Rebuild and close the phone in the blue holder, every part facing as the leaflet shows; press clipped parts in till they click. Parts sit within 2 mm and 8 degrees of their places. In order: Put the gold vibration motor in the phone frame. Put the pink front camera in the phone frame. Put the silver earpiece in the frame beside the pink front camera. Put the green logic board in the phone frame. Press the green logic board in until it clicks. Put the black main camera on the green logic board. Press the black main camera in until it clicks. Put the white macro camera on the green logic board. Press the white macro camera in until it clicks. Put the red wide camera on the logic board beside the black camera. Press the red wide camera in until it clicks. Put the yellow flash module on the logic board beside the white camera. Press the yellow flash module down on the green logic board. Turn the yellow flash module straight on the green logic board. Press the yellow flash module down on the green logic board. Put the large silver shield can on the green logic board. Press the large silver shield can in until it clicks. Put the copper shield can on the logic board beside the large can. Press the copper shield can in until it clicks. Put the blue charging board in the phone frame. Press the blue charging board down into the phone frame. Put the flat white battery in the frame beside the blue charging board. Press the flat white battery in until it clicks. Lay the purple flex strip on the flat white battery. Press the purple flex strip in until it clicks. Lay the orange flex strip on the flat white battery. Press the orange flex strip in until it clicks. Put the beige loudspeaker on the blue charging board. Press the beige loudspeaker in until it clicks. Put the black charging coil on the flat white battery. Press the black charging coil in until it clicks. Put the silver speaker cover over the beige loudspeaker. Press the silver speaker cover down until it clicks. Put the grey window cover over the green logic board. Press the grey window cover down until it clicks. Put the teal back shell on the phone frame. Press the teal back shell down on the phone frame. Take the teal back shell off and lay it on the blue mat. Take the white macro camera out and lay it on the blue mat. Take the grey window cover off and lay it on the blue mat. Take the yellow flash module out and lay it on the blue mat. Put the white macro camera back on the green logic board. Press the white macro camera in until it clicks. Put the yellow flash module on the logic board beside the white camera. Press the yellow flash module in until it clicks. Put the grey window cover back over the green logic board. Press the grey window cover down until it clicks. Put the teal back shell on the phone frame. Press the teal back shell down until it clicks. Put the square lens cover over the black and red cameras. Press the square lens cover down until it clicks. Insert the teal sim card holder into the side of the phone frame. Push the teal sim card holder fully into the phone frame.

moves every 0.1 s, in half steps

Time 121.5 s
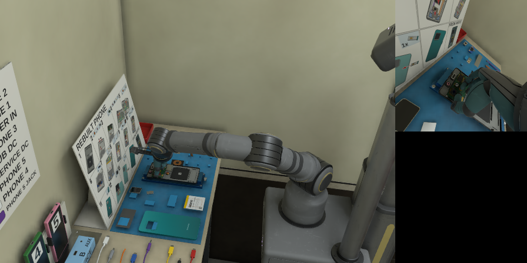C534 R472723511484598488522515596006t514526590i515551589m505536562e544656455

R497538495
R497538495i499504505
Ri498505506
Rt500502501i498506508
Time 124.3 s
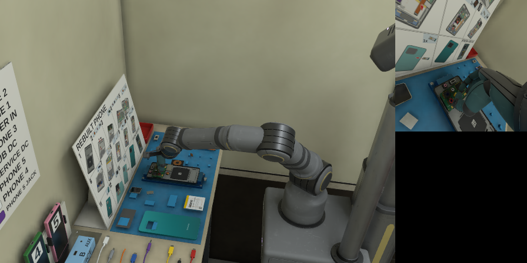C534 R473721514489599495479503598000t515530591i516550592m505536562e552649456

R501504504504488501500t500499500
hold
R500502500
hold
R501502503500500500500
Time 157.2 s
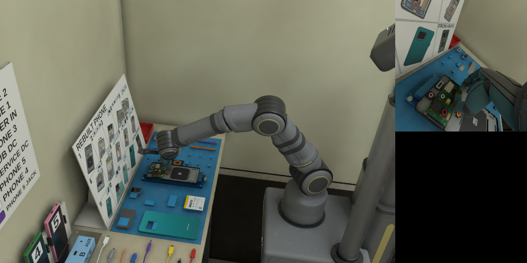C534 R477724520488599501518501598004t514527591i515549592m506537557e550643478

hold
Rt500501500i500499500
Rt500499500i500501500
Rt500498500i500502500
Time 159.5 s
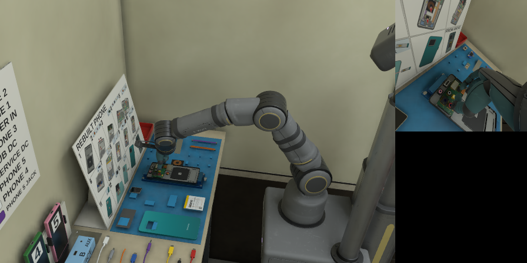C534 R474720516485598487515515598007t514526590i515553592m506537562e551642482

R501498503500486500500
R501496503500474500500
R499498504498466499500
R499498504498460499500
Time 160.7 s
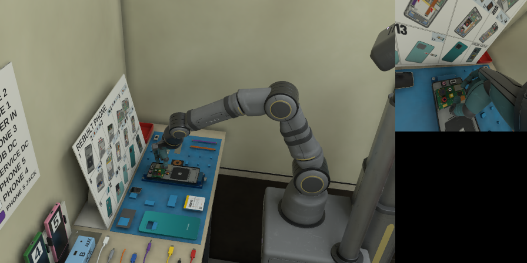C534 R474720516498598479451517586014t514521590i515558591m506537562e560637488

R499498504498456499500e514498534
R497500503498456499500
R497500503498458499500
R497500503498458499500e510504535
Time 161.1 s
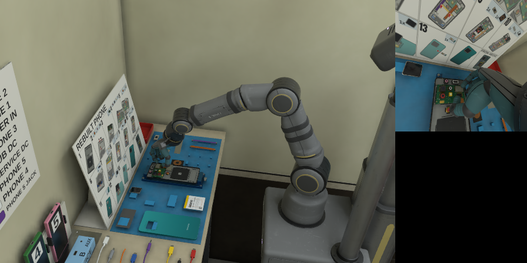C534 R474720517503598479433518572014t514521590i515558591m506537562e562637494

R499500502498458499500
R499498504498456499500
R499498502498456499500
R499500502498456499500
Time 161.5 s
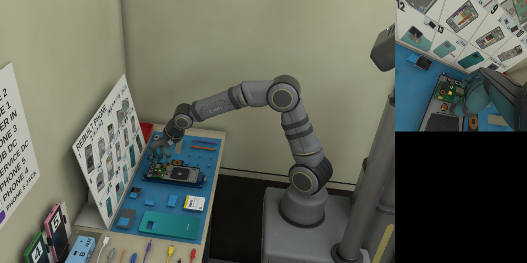C534 R474720517510597480414519548014t514521590i515558591m506537562e563638501

R499500502499458497500
R497500501499456497500e505522561
R498502499499456497500e510534579
R497500501498456499500e517552602
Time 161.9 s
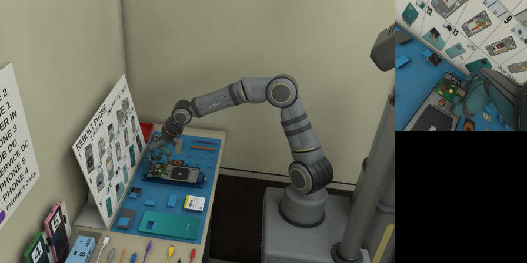C534 R474720517517597484405521523014t514521590i515558591m506537562e564642511

R499500502498458499500e518572611
R497496501498456499500e515598616
R498496499498458499500e505624613
R498496499498464499500e497632594
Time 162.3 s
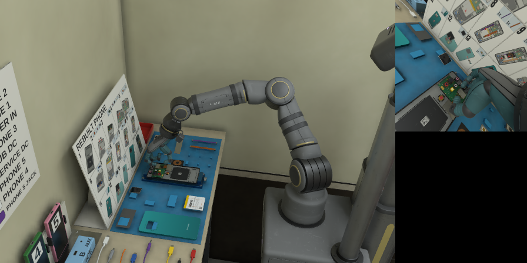C534 R474720517522597488402521496014t514521590i515558591m506537562e567658532

R497498501500474500500e488628568
R497494484502472501500e470650547
R496494486502478501500e450688526
R501502503500490500500
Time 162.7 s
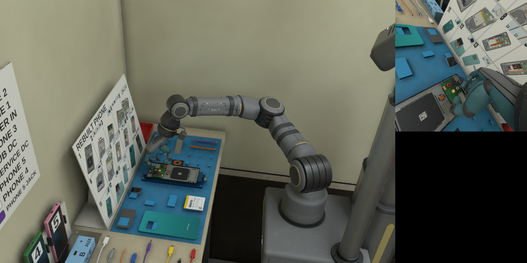C534 R474718516523597493404521479014t514521590i515558591m506537562e562685542

R503508516
hold
hold
hold
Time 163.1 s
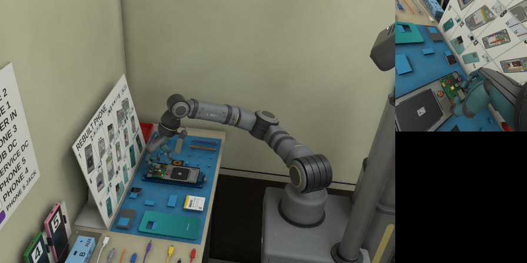C534 R474719518523597492404521479014t514521590i515558591m506537562e561694542

R500500500
hold
R502500501499504502500t500505500i500496500
R502500501499508504500
R506500502498514508500i500496500
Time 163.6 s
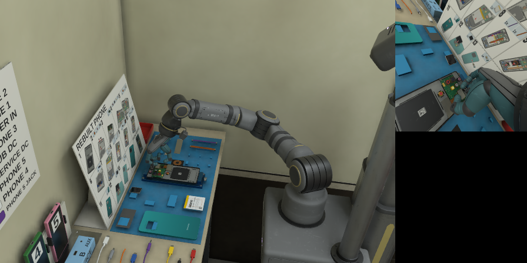C534 R474719518521597491404520482009t514525590i515555591m506537562e562694543

R507500504499522510500i500497500
R510500508498528514500
R510500508499532516500t500499500i500500501
R510502508499532516500t500500499i500498499
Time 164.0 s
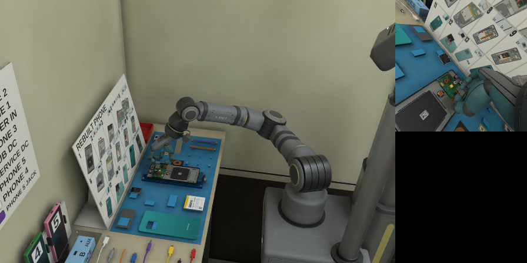C534 R476720519511599488401511499007t514526590i515553592m506537562e568695545

R511504506501532517500t500499500i500499500
R511506506501530515500
R509508505502526513500t500502499i500497499m500500498
R507508504501520509500t500500501i500499500m500499500e505560497
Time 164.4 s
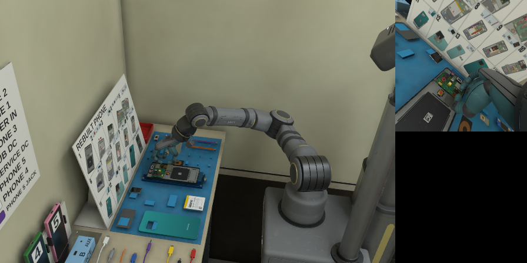C534 R477721520500599488401502517005t514526590i515551591m506537561e575696547

R504510501502512507500t500503499i500498499m500499499e497560495
R502508501501508503500t500500501i500501501m500500501e497540497
R501506503
R502504501500502500500t500500501
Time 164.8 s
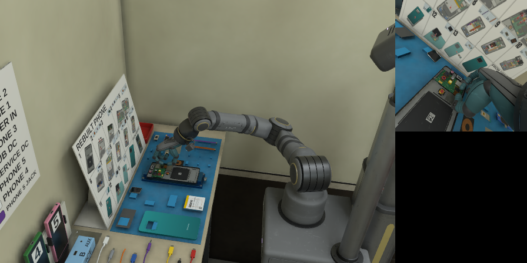C534 R478722521497599488402500522005t514527590i515551592m506537562e575703547

hold
hold
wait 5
R498504499502502501500
R496508499
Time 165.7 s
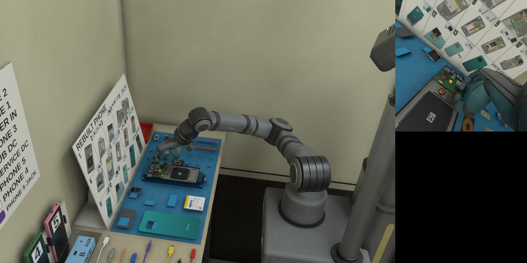C534 R478723520497599488402499522005t514527591i515551592m506537562e575704547

R496510499
R498508499
hold
hold
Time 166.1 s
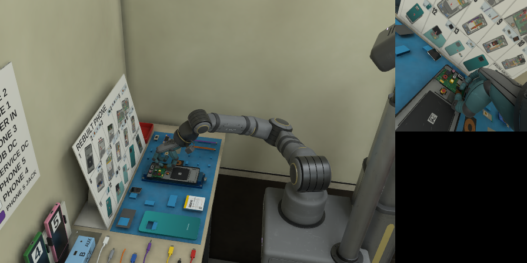C534 R477724520496599489403499523005t514527591i515551592m506537562e575704547

hold
Rt500505500i500495500
hold
Ri500495500
Rt500503500i501495500
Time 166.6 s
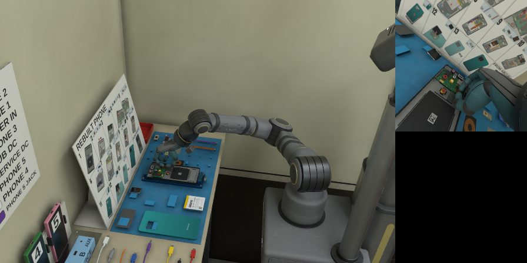C534 R477724520496599489403499523000t514531591i515548592m506537562e575704547

Rt500500499i500498499
Rt501503497i501496497m500500498
Rm500500497
R500496500t501505498i501495498
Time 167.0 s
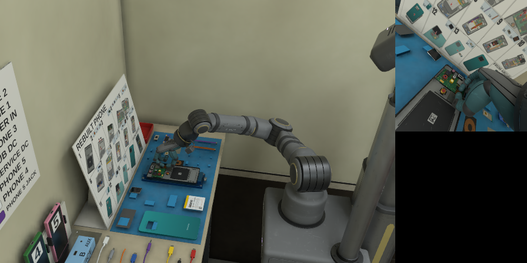C534 R477724520496599489403499523000t515530590i516547592m506537560e575704547

R496494501m500500497
R491492501
R487494500m500500497
R485498499
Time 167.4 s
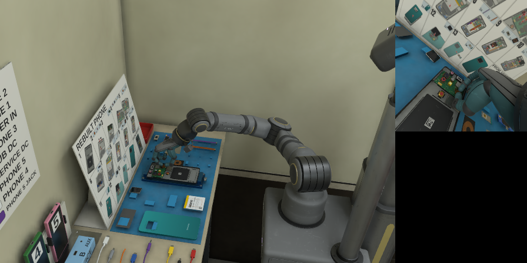C534 R476723520496599489403499523000t515530591i516547592m506537557e574703547

R487500500
Rm500500498
R496500499
R498500499
hold
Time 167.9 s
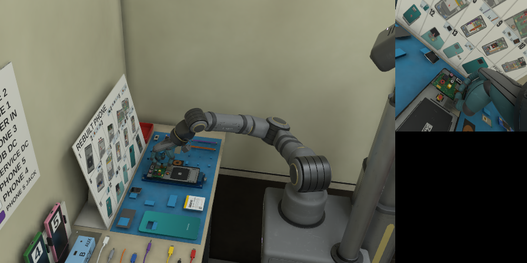C534 R474723520496599489403499523000t515530591i516547593m506537555e573703546

hold
hold
R499502502499502502500
hold
R500504500
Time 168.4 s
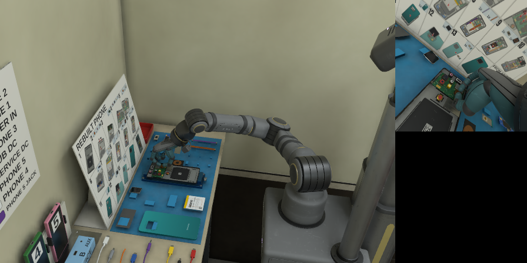C534 R474723520495599489403498523000t515530591i516547592m506537554e573703546

R500502500
hold
hold
Rt500503499i500498499
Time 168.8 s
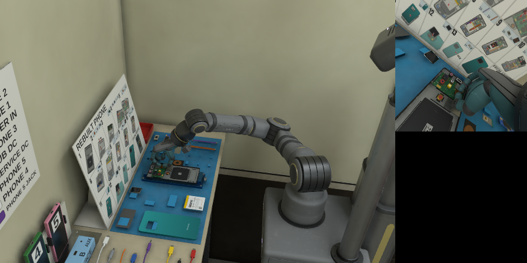C534 R474724520495599489403498523000t515530591i516547592m506537554e573703546

Rt500500499i500499500
Rt500499500i500501500
Rt500498500i500502500
Rt500497500i500503500
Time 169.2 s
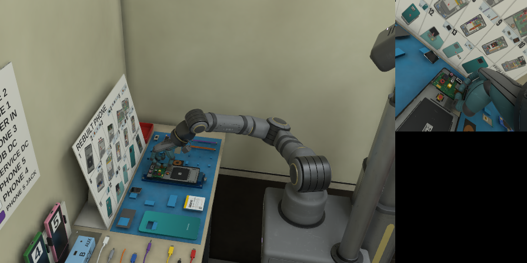C534 R474724520495599489403498523001t515529591i516547592m506537554e573703546

Rt500496500i499504500
Ri499505500
Rt500499500i499505500
hold
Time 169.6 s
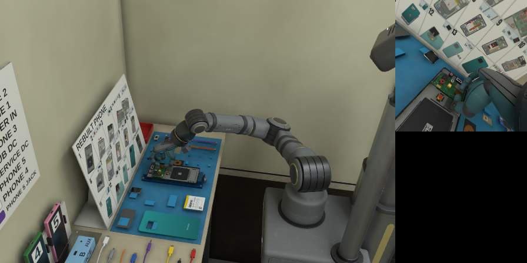C534 R474724520495599489403498523007t515526591i515552592m506537554e573703546

hold
R500498500
R500494500
R500488500501500496500
R504484499499498491500m500500504
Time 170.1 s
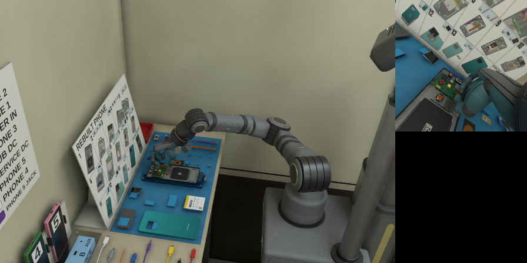C534 R474723521495599489403498523007t515526591i515554592m506537554e573702546

R509484497497498484500i500499500m500500505
R516486497494498479500m500499506e482484496
R516490495494498479500m499500504e482486496
R512496496495498482500m499500503e485492495
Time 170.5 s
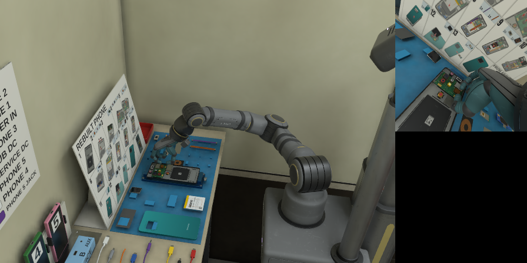C534 R477720520507599486403510522007t515526591i515553592m506536560e570699546

R507498498497498489500
hold
R502502501499500497500
hold
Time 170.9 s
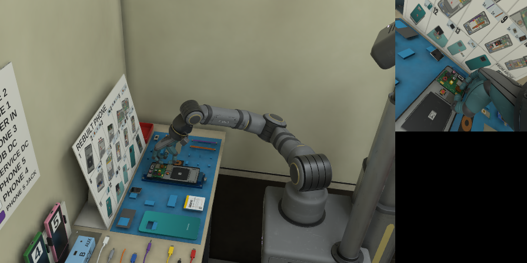C534 R478720519512598485403515521007t515526591i515553592m505536562e569699545

hold
hold
R500506500500498500500
R500512500502496501500
R500516500
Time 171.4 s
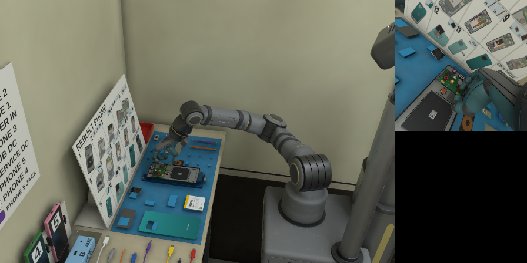C534 R478721519512598485403515520007t515526591i515553592m505536562e569699545

R500516500
R500520500500498500500
R501522498
R503528499
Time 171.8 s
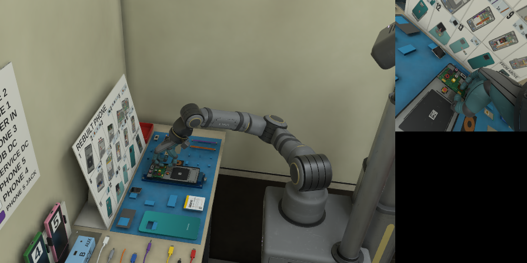C534 R478724520511598486403514519006t515526591i515552590m505536562e570700546

R503530499
R503530499
Ri499502504
hold
